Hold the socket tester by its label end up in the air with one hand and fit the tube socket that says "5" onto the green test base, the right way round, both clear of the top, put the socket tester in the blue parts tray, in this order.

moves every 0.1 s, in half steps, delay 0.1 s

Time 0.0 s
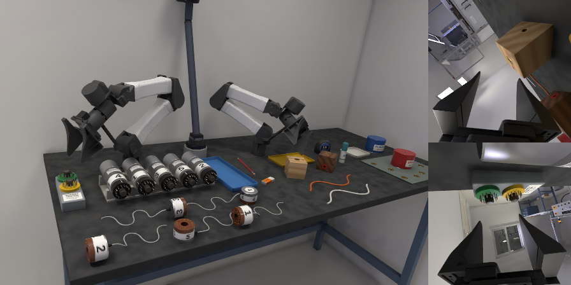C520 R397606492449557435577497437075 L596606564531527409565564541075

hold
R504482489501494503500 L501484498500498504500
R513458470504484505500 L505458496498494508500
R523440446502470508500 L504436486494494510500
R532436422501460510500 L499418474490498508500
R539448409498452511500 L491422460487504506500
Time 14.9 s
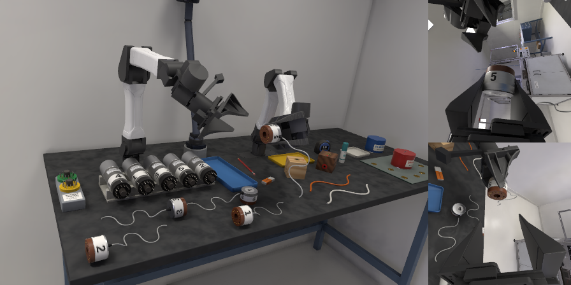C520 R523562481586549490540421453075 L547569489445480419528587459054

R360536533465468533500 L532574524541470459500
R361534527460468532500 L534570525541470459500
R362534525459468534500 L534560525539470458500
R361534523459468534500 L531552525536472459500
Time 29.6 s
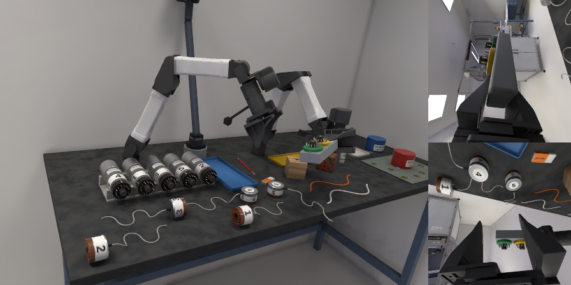C520 R552589510553578467550503587075 L601583508467497406523597488034

R610618502516536493500 L516468496492496498500
R590624502512530495500 L508468495
R557634501510522503500
R531618499508516507500
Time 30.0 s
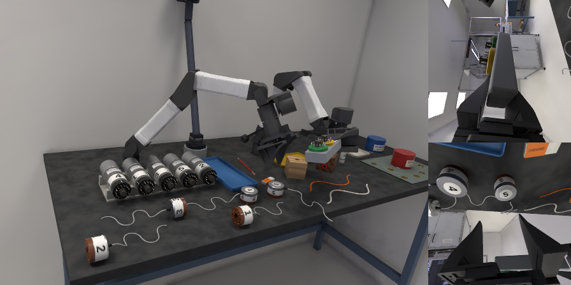C520 R565608510546582466562497578075 L603582509468496405523597489034

R517584498
hold
hold
hold
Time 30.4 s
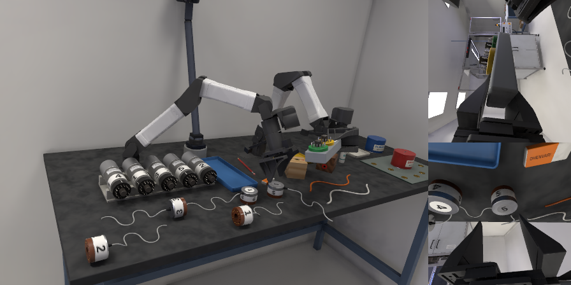C520 R567617511543584467565496576075 L603582509468496405523597489034

hold
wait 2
R515548506498502499500
R527566514499502497500
R526586515
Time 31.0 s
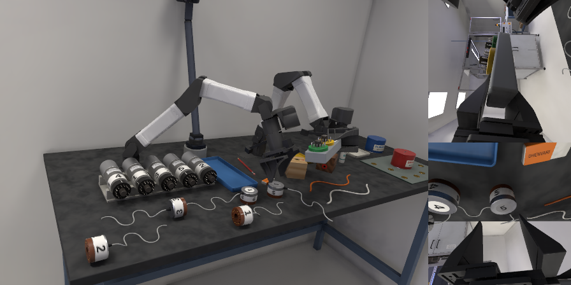C520 R568617511544583467565496576075 L603582509468496405523597489034

R521598515502500501500
R510602511502500504500
R501596503501500505500
R500576500501502505500
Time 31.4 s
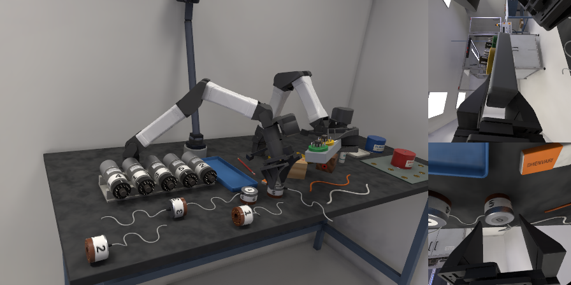C520 R570625512545583467565495576075 L603582509468496405523597489034

hold
hold
hold
R504530500502500501460
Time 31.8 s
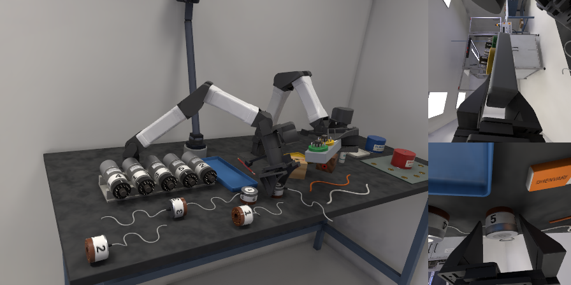C520 R570631512543584467565496576075 L603582509468496405523597489034

R502530501501500503460
R502530501501500503460
R502532501501500503490
R499524502501500503490
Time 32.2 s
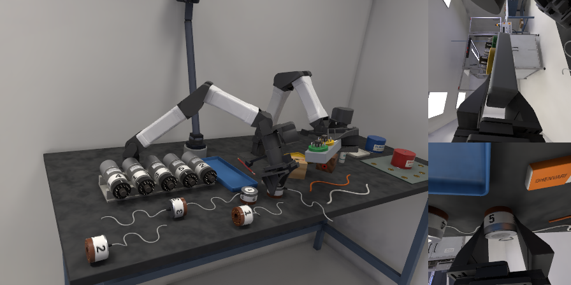C520 R570631512544584467565495576054 L603582509468496405523597489034

R495484504501498503490 L505468496491500495500
R490438506499496502500
R485390505500492500500 L502466497
R484348504498488496500 L502466497490498494500
R480316502494480490500
R462306501491474488500
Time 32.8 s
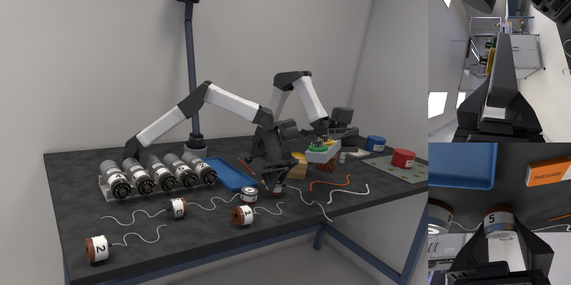C520 R569626512542585468564497577054 L603582509468496405523597489034

R428316497491466492500
R398336496488462497500 L501466498490500494500
R372364492489458503500 L492464502489504491500
R352396487488456512500 L475462504489510491500
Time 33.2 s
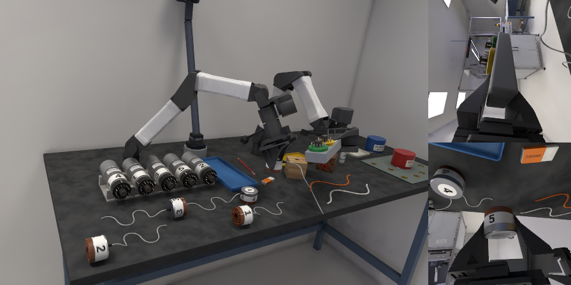C520 R564603512550581469555498583054 L603582509468496405523597489034

R350410486487454513500 L433464507488520493500
R354410491488452512500 L387464510490530494500
R360402497488450509500 L348466510490540494500
R362394502488448505500 L325462513490546494500
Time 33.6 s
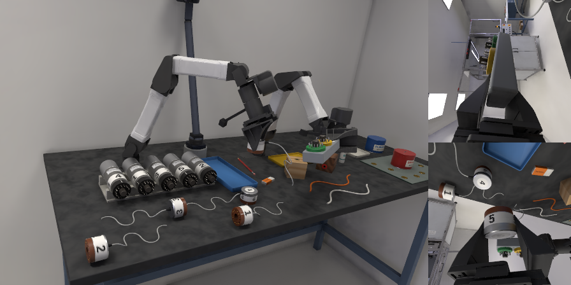C520 R544589509551581472541505591054 L599583508465496407522597488034

R366386502487448502500 L331452512486548492500
R370384500485448498500 L344450508485544494500
R384380496483452493500 L354458500488540497500
R397382493481454489500 L357464490491538499500
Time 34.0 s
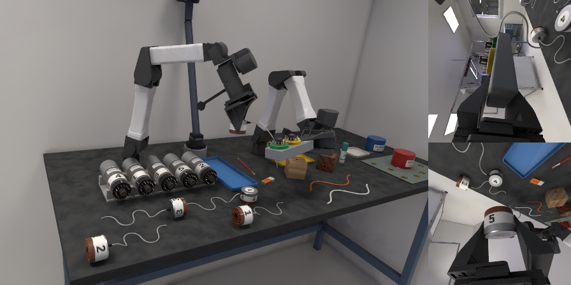C520 R525571507557579478520513597054 L572583507443497418518597484034

R410408491486462489500 L352466487493540500500
R417442491490470494500 L349466485493540500500
R432478497 L350466483493540500500
R453500505500484504500 L359468479493538500500
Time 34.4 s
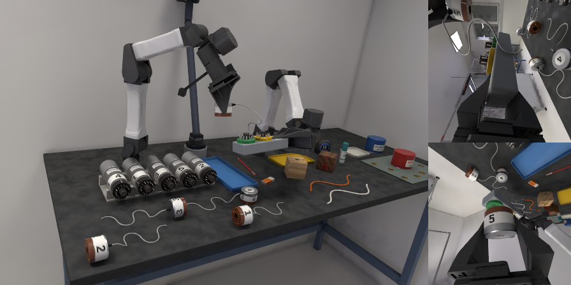C520 R515560504563575480509519598054 L552583507428497430514597482034

R473514510 L399474482495526501500
L445480484495514501500
hold
L501476482
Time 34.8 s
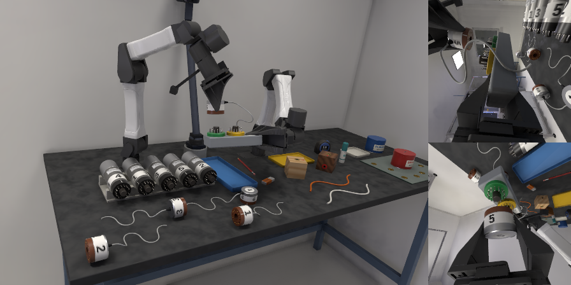C520 R510560504563576482503520598054 L532582507416497446510597479034

hold
hold
hold
R506510494504496498500
R518520485508494495500
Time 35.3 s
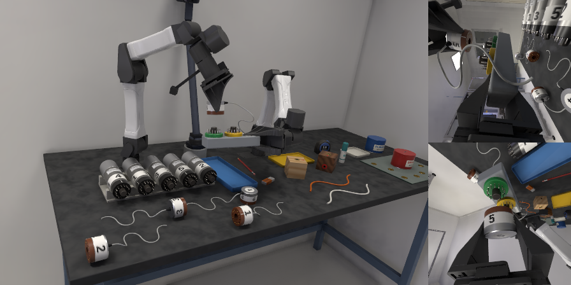C520 R510560504563576483503520598054 L532583507416497446510597480034

R519524483507494492500
R518522485
R515520495
R507514500
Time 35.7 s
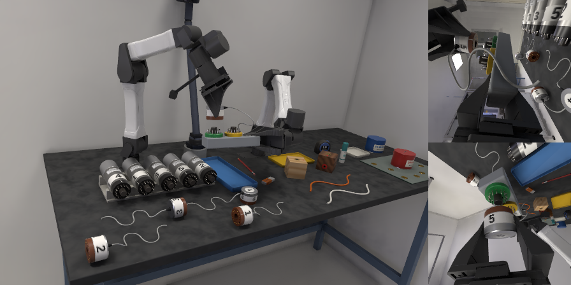C520 R510565502562577486503516599054 L532583507416497446510597480034

R503502502
hold
R504478500
hold
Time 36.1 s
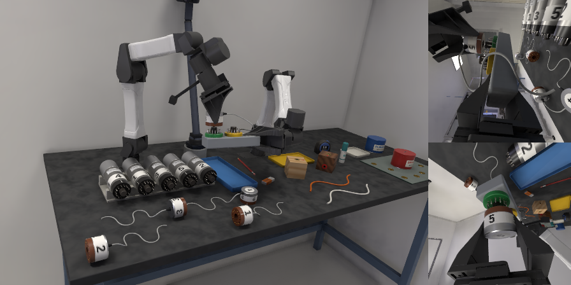C520 R510569502561578487501515599054 L532583507416497446510597480034

L506472482
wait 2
R508494498500496493500
R514502496500496496500
R515510495501498498500
R516516493503498499500
R516522493503498502500
R516530493504498505500 L505470484
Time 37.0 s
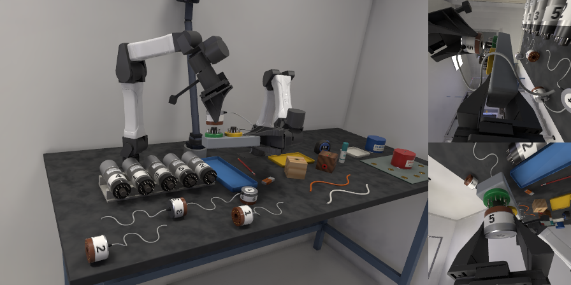C520 R510568502562577487501515599054 L532583507416497446510597480034

R509538493505500508500 L502454492485500503500
R499544495504500509500 L499436502478504501500
R490548497504502509500 L495418513471508502500
R484550500505502512500 L491402523464510502500
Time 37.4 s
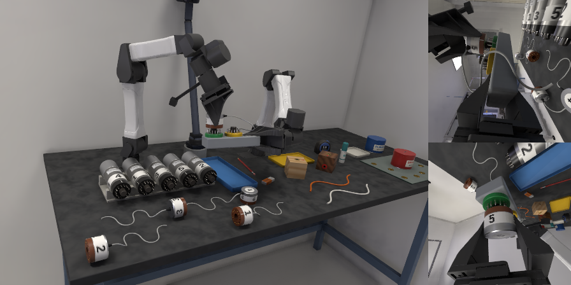C520 R510571502560579488501514599054 L532583507416497446510598480034

R482546503 L490396524
R481542505506502513500
hold
hold
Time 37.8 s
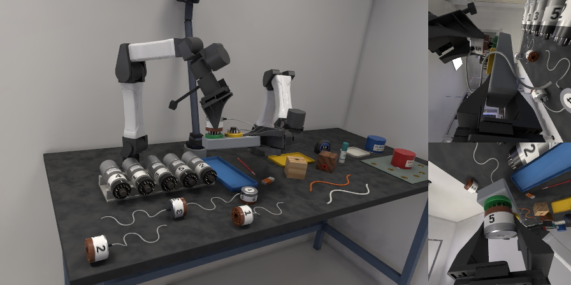C520 R510573501560579487502515599054 L532582507416497447509597480034

R482540503 L492400521464510502500
R482546503509500512500 L491400523
R479552504511500513500 L491398523
R479556504512500514500
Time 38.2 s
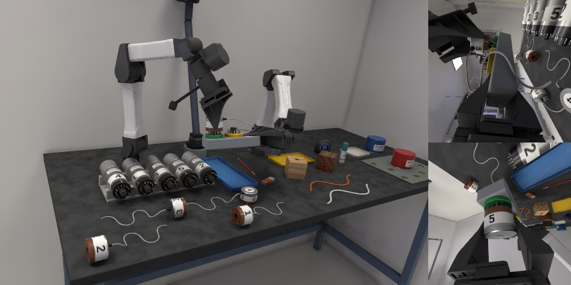C520 R510573501561578487502515599054 L532582507416497447509597480034

R479556504
hold
hold
hold
R482568510516498521500 L481382533460516502500
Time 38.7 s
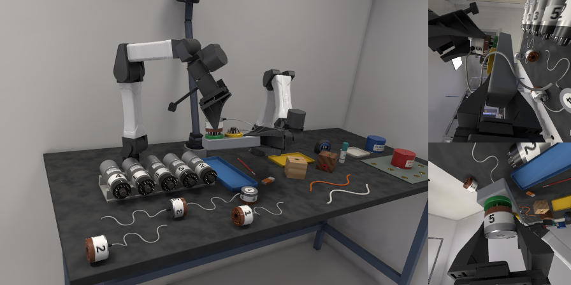C520 R510574501563577488502514599054 L532582507416497446509598480034

R484580516520496521500 L473368542452520502500
R484592519523494520500 L465352551446524501500
R486596524526494520500 L458336563441528502500
R487604530529492522500 L449322574434534501500
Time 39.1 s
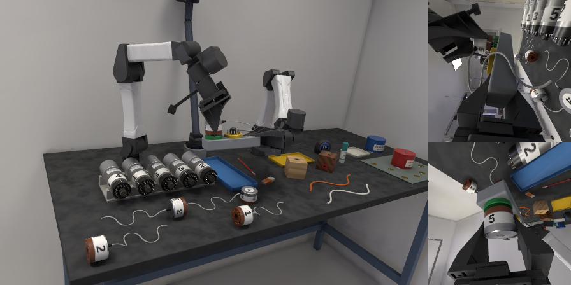C520 R510576501563577489502513599054 L532582507415497447509598480034

R490614533532490524500 L440308586429538502500
R491624539536490526500 L435296599423542501500
R492632542540488526500 L431284610418546501500
R490636548542488527500 L425272623411550501500
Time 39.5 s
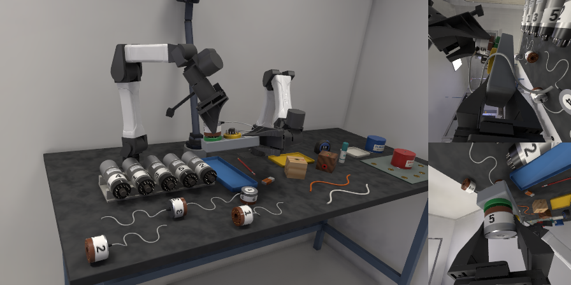C520 R509578501565575491501511599054 L531582508415497448509597479035

R493646552545486529500 L421260637407554501500
R494654557549486531500 L416248650401558499500
R494664561551484532500 L412238662396562499500
R495664564 L411238663
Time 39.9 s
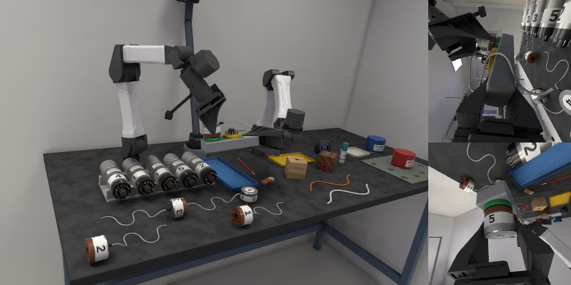C520 R509580501568573494500509600054 L530581508415497448509597479035

hold
L413240663
R497644561 L415244659
R503626553541486533500 L422262640407554501500
R510602543532488528500 L429284616416546501500
R516580535525490524500 L440310594427538501500
R520556528518492520500 L452336574438530503500
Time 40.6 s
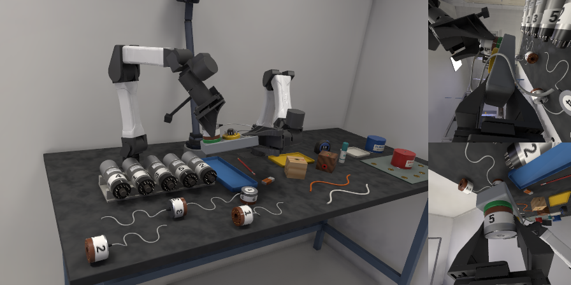C520 R509581501569572495500508600054 L530581508414497448509597479037

R524536523512492514500 L464364553450524503500
R528514516506494510500 L475392534460516502500
R529492510499496502500 L489422519471508502500
R530468504493498496500 L500454504483502502500
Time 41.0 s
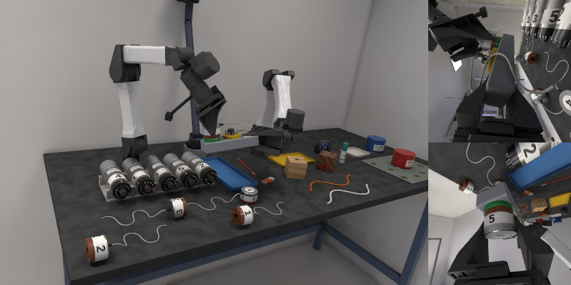C520 R509579501568573493500510600054 L530582508415497448509598480035

R530454497489500491500 L511486493493494500500
R527436493485502486500 L518512485503490499500
R525432494 L516516484505490499500
R523436493488500481500 L515516486
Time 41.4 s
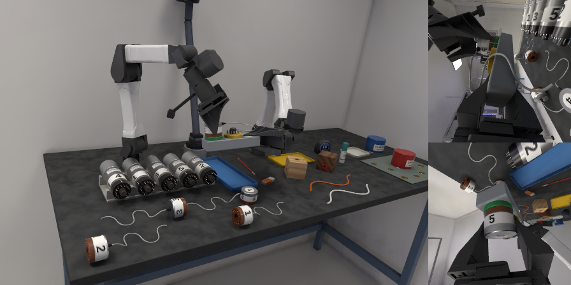C520 R510577501566574490501513599054 L532583507416498446510598480034

hold
L510514487
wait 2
R519454495491498483500 L508500491500494500500
R514466496494498487500 L506488494496496500540
R513468498 L505486496496496500540
L505486496494496499535
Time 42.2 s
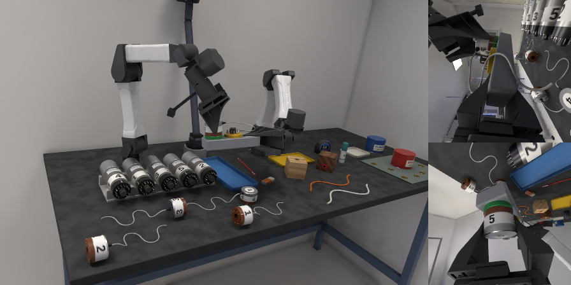C520 R510576501566575489501513599054 L532583507416498446510598481040

R516466496
R516464493493502484500 L509486496
R511462486494514478500 L529482506494500499500
R506460482495528474500 L555478516
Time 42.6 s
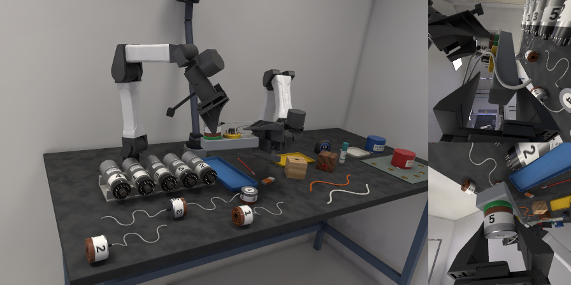C520 R509577501565576490501512599054 L532583507416498446510598480075

R507460488499542469500 L584478524497498501500
R514458499500550465500 L599480528500494500500
R534454513501556463500 L607482531503488502500
R553454531503556463500 L611482533505482503500
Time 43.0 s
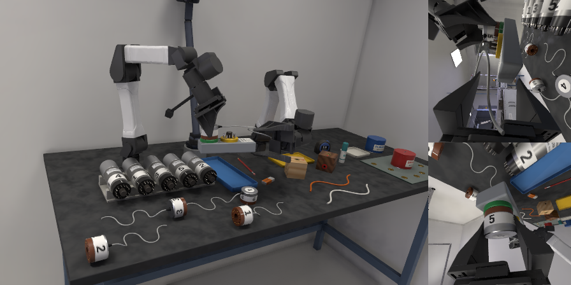C520 R506580502561577483516509598054 L545583507419498442511598482075

R566460541508558463500 L613480529505476503500
R570466543511560465500 L616480524505472503500
R569468541512564468500 L618474516502468501500
R570470539513566470500 L622470509502466501500
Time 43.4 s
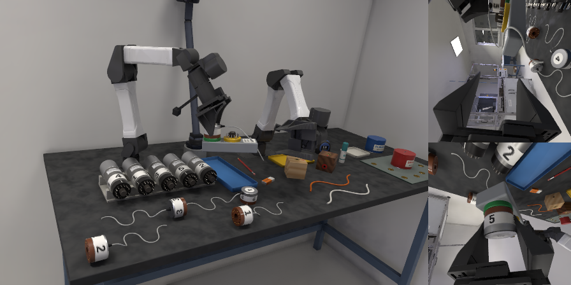C520 R510580510560576476533503594054 L561581509427498432513598483075

R574476539514568473500 L627472505500464500500
R575474537512568472500 L630474500500464500500
R574466539513568470500 L622474498498466499500
R570462539511570469500 L610480495498470499500
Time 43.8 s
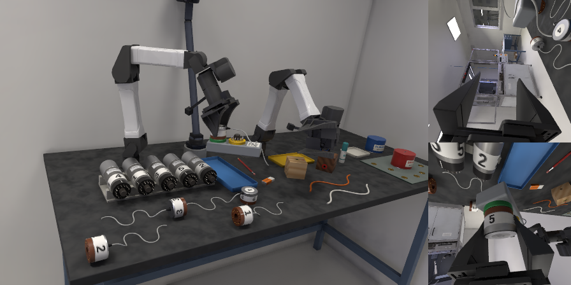C520 R516585519553579469554497584054 L580580510440499420515598487075

R563466542511570469500 L577488495499478502500
R555472544512568472500
R543476549512568475500 L523502493
R535478551511566477500 L512504491502496504500
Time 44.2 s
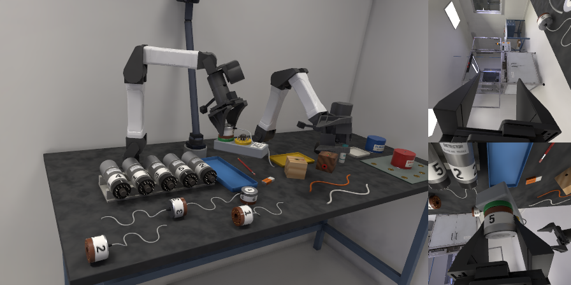C520 R523586529547579462573489568054 L593577511450498413519597487075

R526478555510566478500
R519478555508564482500 L508504491
R510484554505558484500
R503490550502552489500
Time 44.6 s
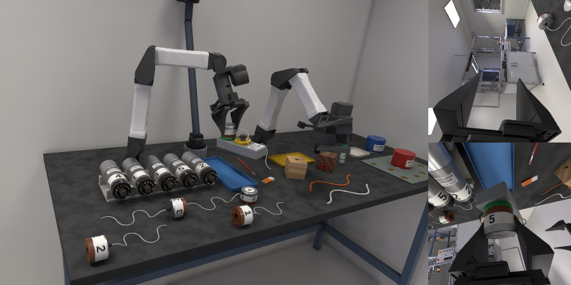C520 R525588539539582458586484548054 L593578511451498413519597487075

R501502542495542497500
R504512533490532501500
R510506515488524500500
hold
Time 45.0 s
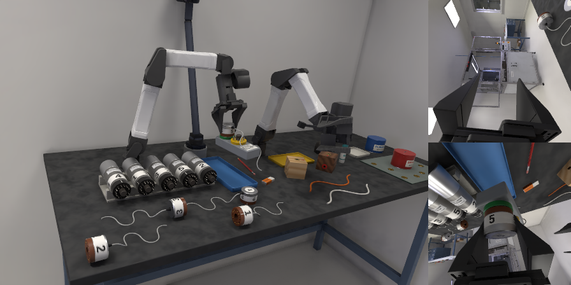C520 R524591550528585455594486532054 L593578511451498413519597487075

hold
hold
hold
hold
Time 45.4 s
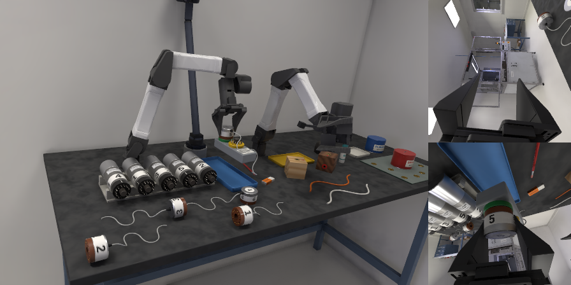C520 R524595551522586453596490527054 L593578511451498413519597487075

hold
R527500486490504478500
R535530488490504473500
R530562488
R523576488490502478500
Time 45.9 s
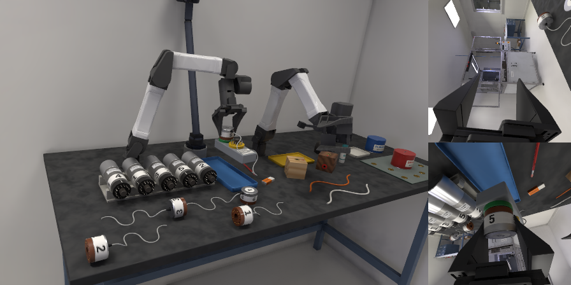C520 R524597551522585452596490527054 L593578511451498413519597487075

R522564490493502477500
R527552490493502477500
R533542492493502477500
R533536492492502479500
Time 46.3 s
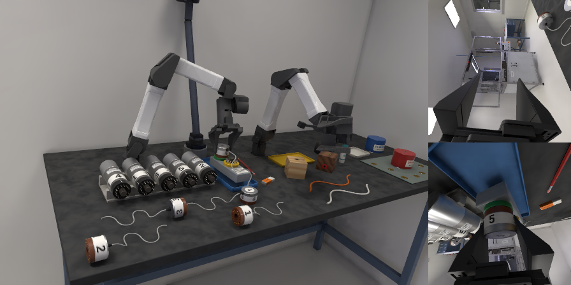C520 R521616550518585451596495527054 L593578511451498413519597487075

R529532489490502482500
R523532485489500487500
R518530485
hold
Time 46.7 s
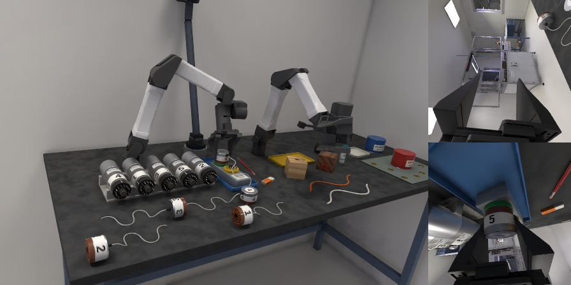C520 R522620550520584450596493527054 L593578511451498413519597487075

hold
R510514494498502496500
R503502499500502500521
R502498501
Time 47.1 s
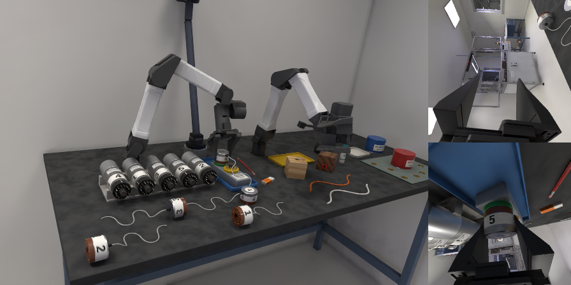C520 R522620550522584449596492528054 L593578511451498413519597487075

R502498501502502501500
hold
R500492500
R489464503500500504500
R477430503499500506500
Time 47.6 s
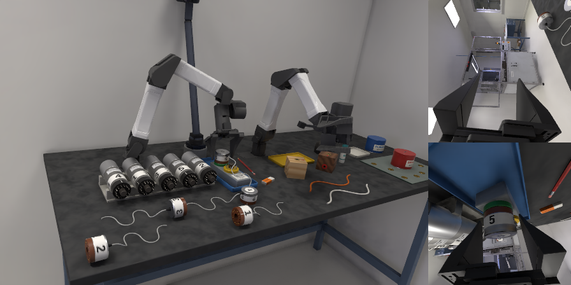C520 R522620550521584450596492528075 L593578511451498413519597487075

R470400499499498506500
R468384491501498505500
R466378480502496504500
R467378469503496502500
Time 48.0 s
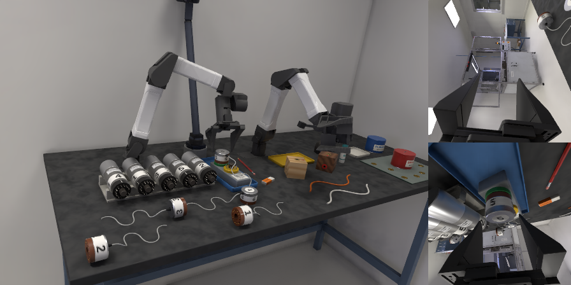C520 R521608550520584449596494528075 L593578511451498413519597487075

R472384453505498499500
R477396440505502496500
R478422447
R480446467
